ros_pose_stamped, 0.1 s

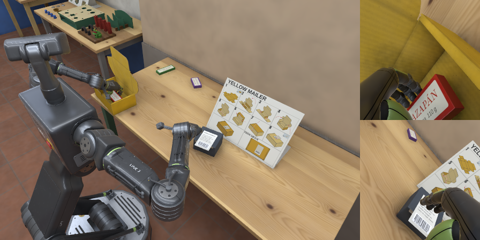R 402 -296 964, 7 3 -100, 90 42 8, 96, tips 15 -12 123, 21 106 124, 4 106 125, -12 107 121, -27 103 103. L 424 369 842, 5 38 -92, -99 12 -1, 53, tips 15 -12 124, 21 -80 126, 4 -80 125, -12 -75 121, -27 -75 109. Base. Camera -150 -805 1808, 51 52 -69, 71 -70 0
right_pose: {position: {x: 0.4018, y: -0.2964, z: 0.9639}, orientation: {x: 0.536, y: 0.844, z: 0.032, w: 0.024}}
right_gripper: {position: 0.0960}
right_thumb: {thumb_x: 0.0148, thumb_y: -0.0121, thumb_z: 0.1230}
right_index: {index_x: 0.0213, index_y: 0.1056, index_z: 0.1242}
right_middle: {middle_x: 0.0044, middle_y: 0.1061, middle_z: 0.1251}
right_ring: {ring_x: -0.0121, ring_y: 0.1071, ring_z: 0.1212}
right_little: {little_x: -0.0274, little_y: 0.1032, little_z: 0.1028}
left_pose: {position: {x: 0.4243, y: 0.3688, z: 0.8419}, orientation: {x: -0.652, y: 0.733, z: 0.126, w: 0.147}}
left_gripper: {position: 0.0527}
left_thumb: {thumb_x: 0.0149, thumb_y: -0.0120, thumb_z: 0.1245}
left_index: {index_x: 0.0212, index_y: -0.0796, index_z: 0.1256}
left_middle: {middle_x: 0.0037, middle_y: -0.0800, middle_z: 0.1255}
left_ring: {ring_x: -0.0123, ring_y: -0.0752, ring_z: 0.1215}
left_little: {little_x: -0.0275, little_y: -0.0752, little_z: 0.1090}
base: {forward: 0.0000, left: 0.0000, turn_left: 0.000}

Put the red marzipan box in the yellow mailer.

right_pose: {position: {x: 0.4016, y: -0.2964, z: 0.9639}, orientation: {x: 0.536, y: 0.844, z: 0.033, w: 0.023}}
right_thumb: {thumb_x: 0.0150, thumb_y: -0.0118, thumb_z: 0.1227}
right_index: {index_x: 0.0212, index_y: 0.1059, index_z: 0.1244}
right_middle: {middle_x: 0.0045, middle_y: 0.1062, middle_z: 0.1250}
right_ring: {ring_x: -0.0121, ring_y: 0.1071, ring_z: 0.1213}
right_little: {little_x: -0.0277, little_y: 0.1048, little_z: 0.1025}
left_pose: {position: {x: 0.4246, y: 0.3685, z: 0.8238}, orientation: {x: -0.652, y: 0.733, z: 0.125, w: 0.148}}
left_gripper: {position: 0.0379}
left_thumb: {thumb_x: 0.0146, thumb_y: -0.0331, thumb_z: 0.1215}
left_index: {index_x: 0.0203, index_y: -0.0681, index_z: 0.1243}
left_middle: {middle_x: 0.0039, middle_y: -0.0727, middle_z: 0.1242}
left_ring: {ring_x: -0.0122, ring_y: -0.0725, ring_z: 0.1211}
left_little: {little_x: -0.0275, little_y: -0.0751, little_z: 0.1090}
base: {forward: 0.0000, left: 0.0001, turn_left: 0.000}
